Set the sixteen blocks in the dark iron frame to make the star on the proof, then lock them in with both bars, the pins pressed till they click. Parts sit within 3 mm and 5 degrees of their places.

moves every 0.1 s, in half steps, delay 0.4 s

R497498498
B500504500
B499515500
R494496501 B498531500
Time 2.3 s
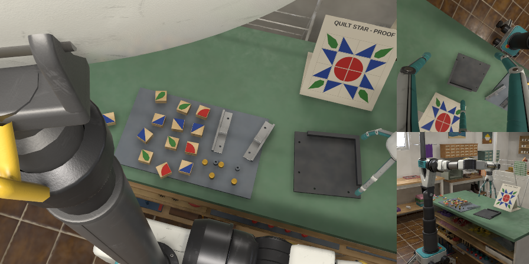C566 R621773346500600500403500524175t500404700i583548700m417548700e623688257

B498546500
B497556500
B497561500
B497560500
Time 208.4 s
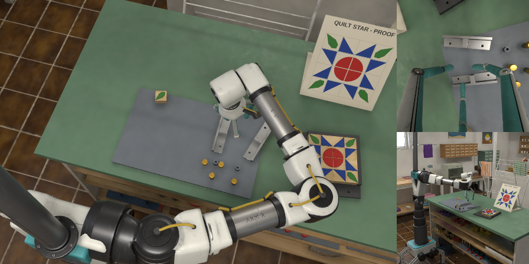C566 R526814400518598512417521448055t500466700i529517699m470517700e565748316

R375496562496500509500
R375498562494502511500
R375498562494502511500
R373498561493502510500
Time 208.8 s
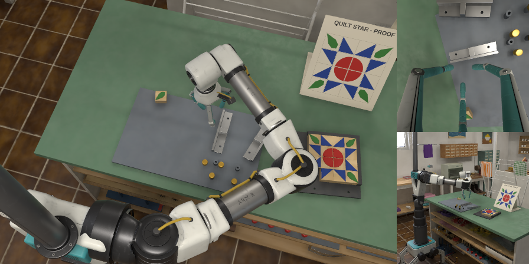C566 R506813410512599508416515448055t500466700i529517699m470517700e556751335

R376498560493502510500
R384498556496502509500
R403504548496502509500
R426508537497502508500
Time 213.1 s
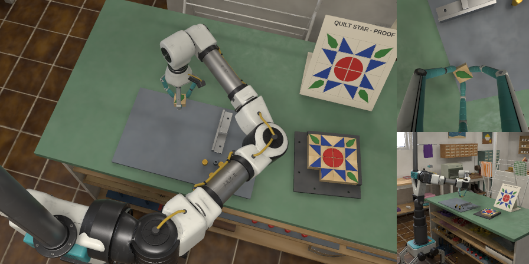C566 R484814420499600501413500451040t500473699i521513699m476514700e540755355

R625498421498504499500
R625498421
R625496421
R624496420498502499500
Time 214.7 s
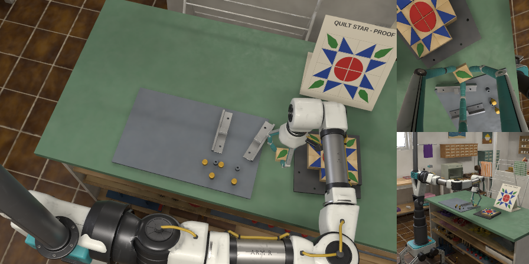C566 R567814370500600500410500457041t500473699i521513700m476514700e570741282

R531516478
R512512491i498497499
hold
hold
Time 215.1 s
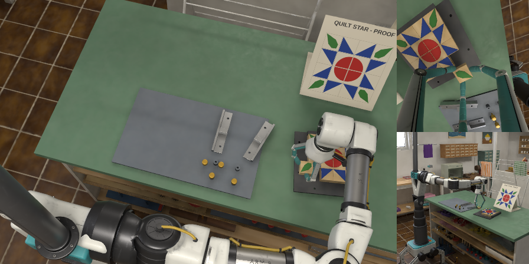C566 R585815360500600500409500458041t500473699i521513700m476514700e569737272

hold
hold
R497496498
R497500498502500501500t500510498i495497498m512488496
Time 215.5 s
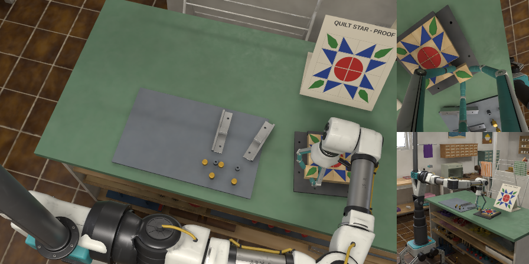C566 R588817358501600500409501458041t500473699i521512700m476514700e569737271

R497512500t500512497i492495497m515487494
R498528503500498503500t500513497i491495497m515486494
R498540506t500512497i492496498m514487495
R498544503
R497536500
R497526498t500509498i495497498m510490496
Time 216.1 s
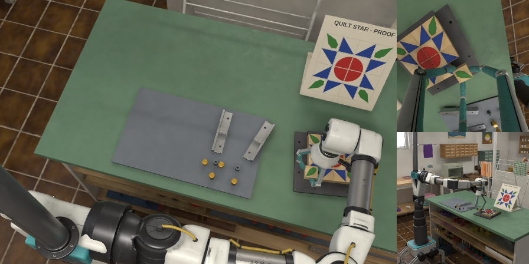C566 R587818358500600500409501458040t500473699i521512699m476514699e569737270

Rt500503499i498499499m503497499
Rt500499500i501500500m499500500
Rt500499500i501501500m499500500
Rt500498500i502501500m499501500
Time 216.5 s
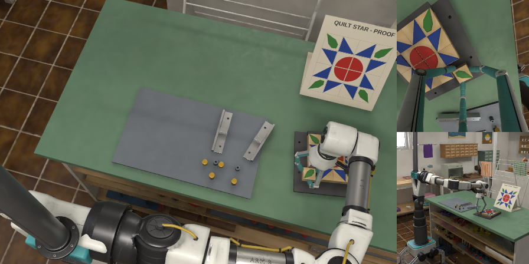C566 R587825359499600500410499457040t500473699i520512699m476514699e569738272

Rt500498500i502501500m499501500
Rt500498500i502501500m498501500
Rt500499500i502501500m499500500
R496496499501500498500i503502500
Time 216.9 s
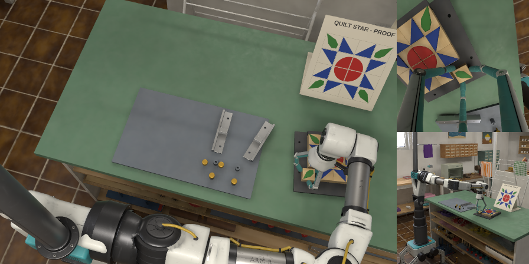C566 R587827359499600500410500457043t500471699i522513699m474515700e569738272

R494496498506502485500i503502500
R491494496514502471500
R488492493518502459500
R484490491520500455500t500502500i499499500m502499500
R485490494522494457500t500504500i497498500m504497500
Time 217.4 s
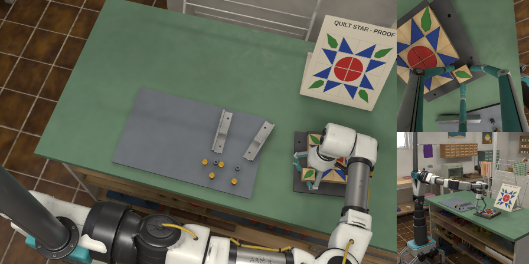C566 R587827359500600500409500457049t500469699i525515699m473516700e569738272

R488492496521488461500t500504500m504497500
R500494500517476470500t500499500i501500500m501500500e488484459
R512496501511468481500t500504499i495497499m506497498
R520498503504474491500t500502500i499499501m501500500
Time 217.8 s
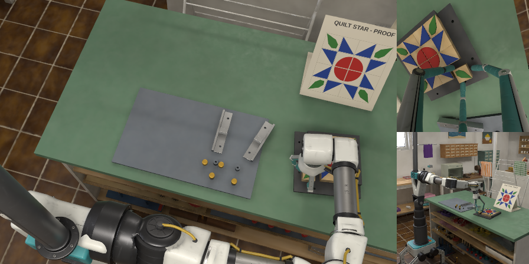C566 R587826359521597510412524459048t500470699i526515699m474515700e568734266

R523500502502484497500t500502500i498499500m503498500
R516500502t500505499i494496498m507496498
R510498503t500500501i499500500m499500500
Ri500500501
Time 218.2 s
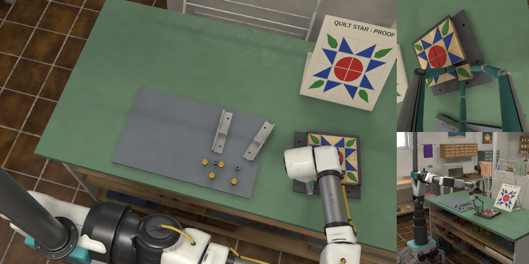C566 R589825360535591522423541452039t500474699i523513699m479512699e566731259

Rt500497501
Rm499500501
Rm500499501
Ri499498500
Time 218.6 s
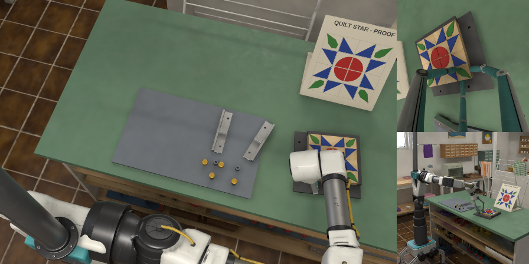C566 R592825360534591524425542448038t500476699i522514699m478513699e565730258

Rm501498500
R494494495t500496500i502499500m498500500
R486488489i502500499m497500499
R481474486t500505500i499499499m502499499
R481454489t500505500i499500500m502500500
R476442502496494502500t500505500i500501500m501500500
R463438520491480506500t500502499i497499499m503498499
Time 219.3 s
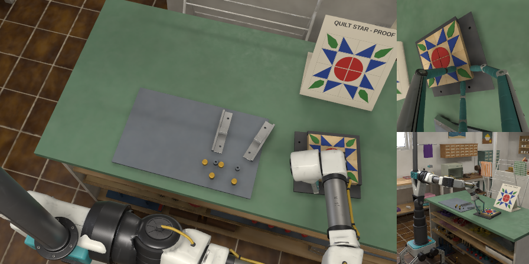C566 R592825360534591524425542449042t500473700i524514700m476514700e565730258

R445448534486468512500t500507498i491495498m509495498
R430466545484460515500t500503500i496498500m504498500
R420482551484456515500i498499501m503499501
R416490553485454517500t500500501i499500500m501499500
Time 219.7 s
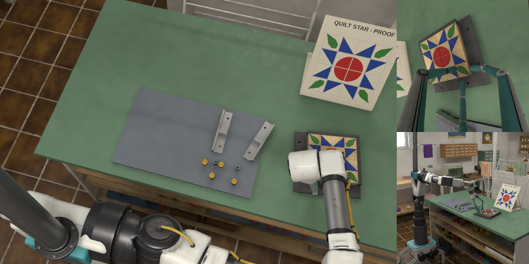C566 R590821359534591524425542449039t500476700i524513700m477514700e564729255

R415494554487454518500t500506499i492495498m508495498
R415494552489454519500t500501500i500499500m501499500
R414496553490454517500t500497500i501500501m498501501
R416496553493454517500
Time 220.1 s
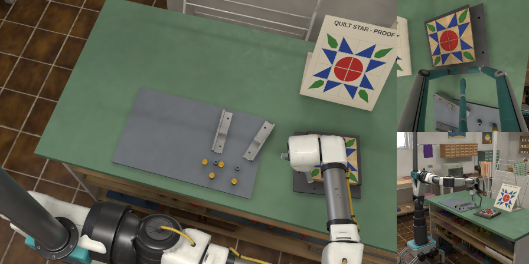C566 R579814365523595522435532431029t500481699i519511699m482511699e566731261

R415496554494454518500
R416496553496454519500
R415496552497454520500
R415498552499454519500
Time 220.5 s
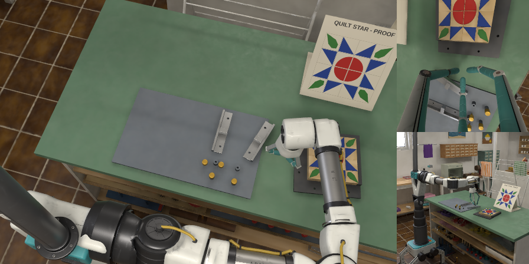C566 R565813373508598519452521415024t500482699i517509699m485509699e569736271

R415498552501454518500
R415498554503456520500e496528569
R416498553505456521500e495524564
R420498551506456522500
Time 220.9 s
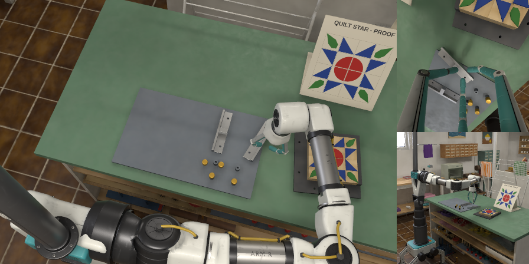C566 R550813382493598516474514404027t500480699i517510699m483510699e570742282

R431506543507456520500
R446516532509458519500
R465522521508468516500
R480518510
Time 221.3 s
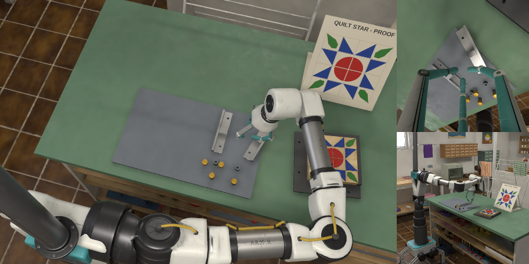C566 R536813390479597513498513401027t500480699i517510699m483510699e569747294

R490510503504492505500
hold
hold
hold
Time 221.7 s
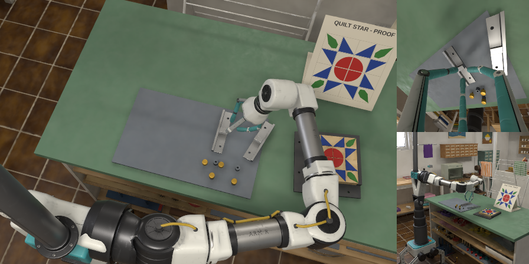C566 R525815396465593510519517403027t500480699i517510699m483510699e568751302

hold
R492516501500500497500
R484534501500498497500
R478550503
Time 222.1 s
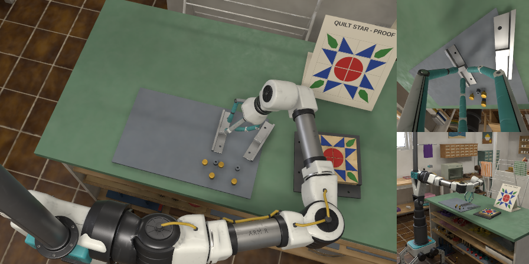C566 R524817397463592510522519404027t500480699i517510699m483510699e568752302

R478552503t500502500i498499500m502499500
R480542503t500504500i496498500m504498500
R484530501
R490516500t500504500i496498500m504498500
Rt500504500i496498500m500500501
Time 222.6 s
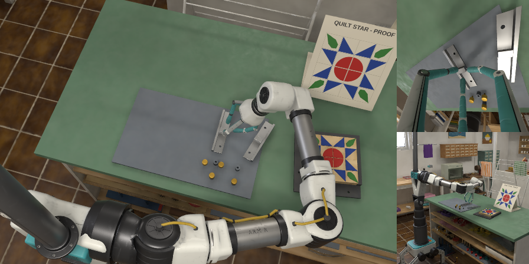C566 R523821397464593509523519405027t500480699i517510699m483510699e567753303

Rt500504500i496498500m499500500
Rt500501499i498499499m504497498
Rt500505498i493496497m512493495
Rt500508497i490494496m515491495
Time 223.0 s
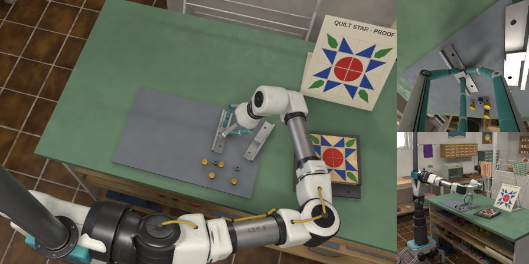C566 R520828398464593509524519405018t500484699i513507699m486508700e567756304

Rm512492495
Rm511492496
Rt500509497i492496497m510492496
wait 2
R498478499
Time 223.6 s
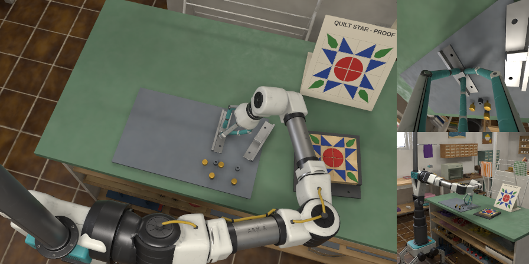C566 R520828398464593509523519405013t500486699i510505698m489507699e567756304

R500458497500502500500
R510432490500508500500
R524420478500518500500
R551426461500530500500t500510497i490495496m512489495
R576446444500538500500t500511496i488494495m514488494
R593470432500544500500t500512496i487493495m515487493
R601484427500546500500m515488493
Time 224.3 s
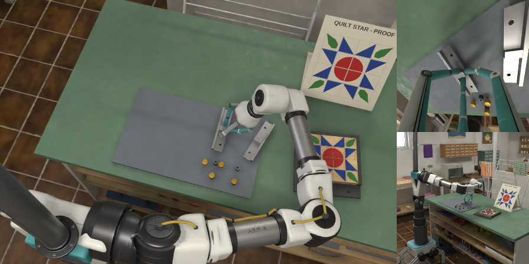C566 R521823398464593510522519404013t500486699i510505698m489508699e567754303

R605490425500548500500
R605494425500548500500
R605496425500548500500
R605496425500548500500
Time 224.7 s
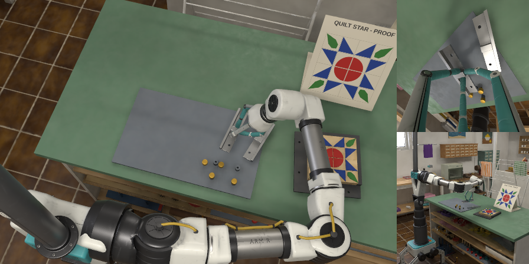C566 R530814392466593515507519402012t500486698i509505698m489507699e569747290

R603496427500548500500
R603494427500548500500
R602496426498548499500m515487493e477454431
R605496425500548497500e476462438
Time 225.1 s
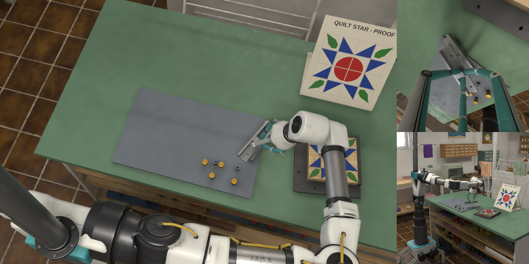C566 R549813380472593525477519404012t500486698i509505698m489507699e569738272

R603496427501548498500
R603496427501548498500
R602496426500548500500
R601496427500548500500
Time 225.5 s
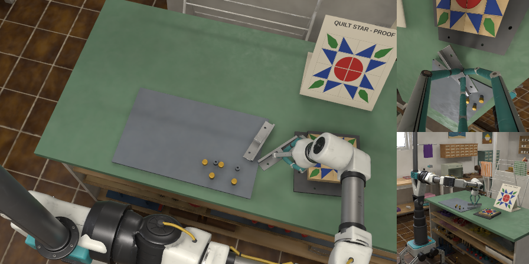C566 R567813369479593531453519414012t500486698i509505698m488507699e565729259

R598496431500548500500
R591500433501548498500
R574510447501546498500t499513496i489494496m515486493e490494483
R551522461500542497500
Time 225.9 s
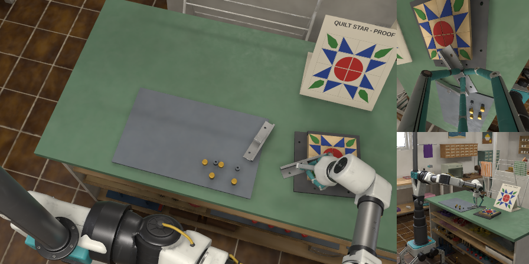C566 R585813357489593536431519430012t500486698i509505698m488507699e562723250

R529524477498530499500
R513518489
R502508497
R497502498
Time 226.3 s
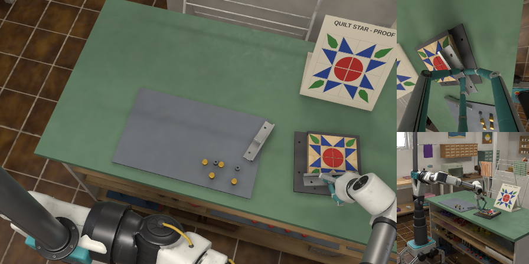C566 R600814348497593538417519448012t500486698i509505698m488507699e559719245

R497498498501500498500t499513495i490494496m516486492
hold
hold
hold
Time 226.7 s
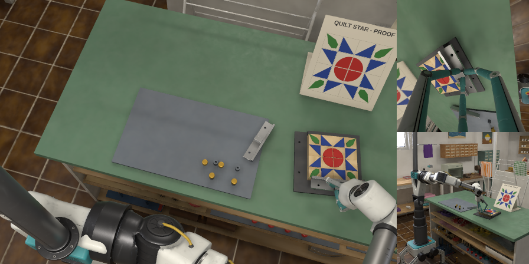C566 R606818344504593537410519462012t500486699i508505698m488506699e559719245

hold
hold
Rt499513496i491494497
R494494501
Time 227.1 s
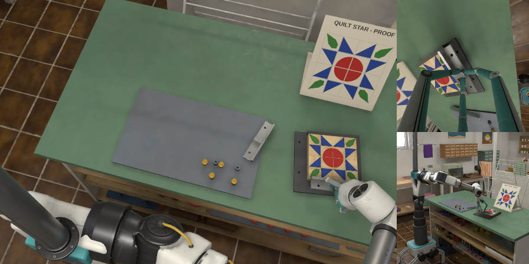C566 R606818344504593537410519462012t500486698i509505698m488506699e558719245

hold
hold
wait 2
R498498499
R498500499
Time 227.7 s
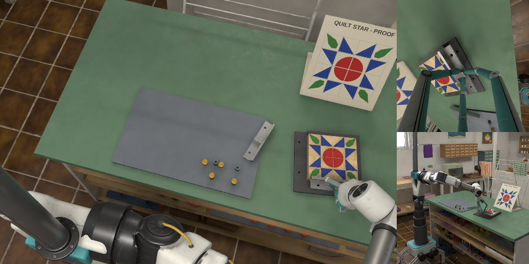C566 R606818345504593537410519462012t500486698i509505699m488506699e558719245

hold
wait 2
Rt499513495i492494496
hold
hold
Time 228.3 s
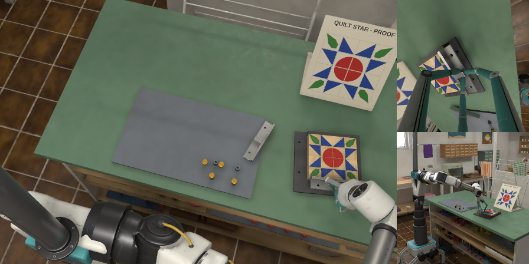C566 R606819345504593537410519462012t500486698i509505699m488506699e558719245

Rt499512496
hold
hold
R496512499500498500500
R496526499500496500500
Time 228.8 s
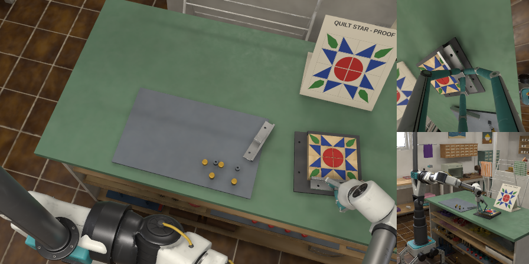C566 R606819345504593537410519462012t500486698i509504698m488506699e558719245

R494540501
R496542502
R498536503t499513496i492495497
R498526503
R499514502
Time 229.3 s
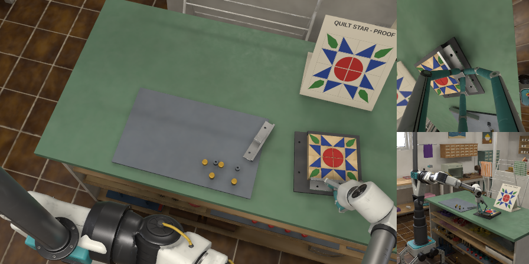C566 R606820345504593537410519461012t500486698i509504698m488506699e559720246

hold
R496500499
hold
hold
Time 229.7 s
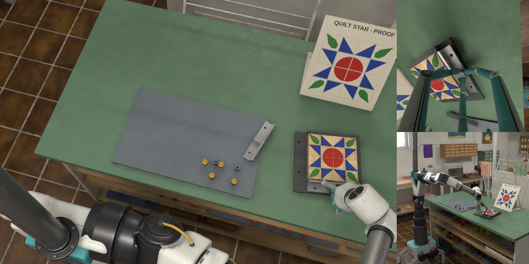C566 R606828345503593537410519460012t500486698i509504698m488506699e560722248

Rt499506498i496498499m508493497
Rt500501500i500500501m500500501
Rt500499500i501500500m499500500
Rt500499500i501501500m499501500
Rt500498499i502501499m498501499
Rt500498500i502501500
Ri502501500
hold
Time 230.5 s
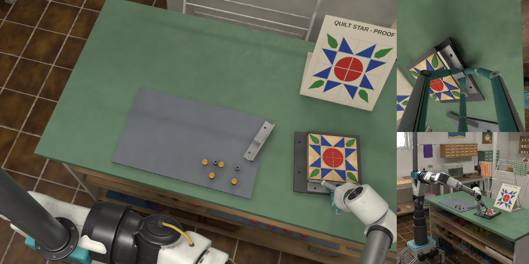C566 R606828345504593537410519460015t500484699i510505699m487507699e560722248

R496490495i504503500m498501500
R497476490t500499501i504503501m498501501
R497462488m498501501
R497452490i502502501
R494448498498496499500
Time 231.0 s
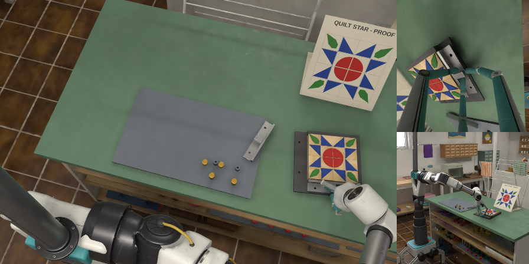C566 R606828345503593537410519460020t500482699i512506698m485508699e560722248

R488444506498490496500
R479446515494482491500
R468452523491472486500e504504505
R458464534487464481500e510508517
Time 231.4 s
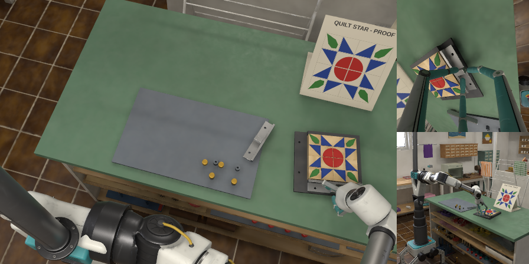C566 R606823344504593537410519460026t500481700i516510699m483510700e559720246

R450478540484460481500
R449486542484458481500
R446492542484458481500
R445496541484456481500
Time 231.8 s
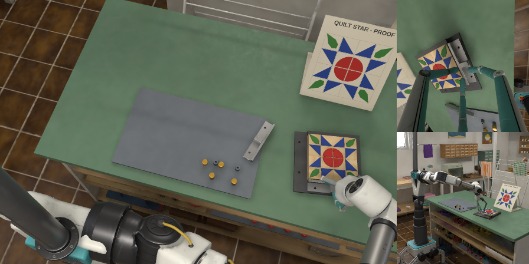C566 R602815346505594535416523450026t500481700i517510700m483510700e558718245

R446496542483456480500
R444496543481456481500
R446496542482456484500
R446496542482456484500
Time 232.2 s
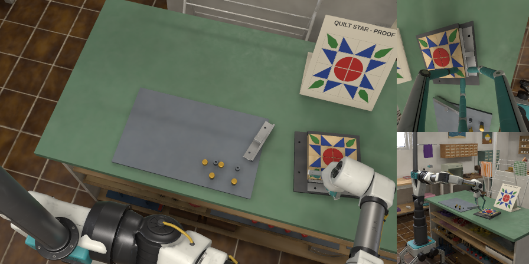C566 R595814352508596528433526430026t500481700i517510700m483510700e561720249

R446496542481456486500
R446496542481456486500
R446496542479458487500
R446496542479456487500
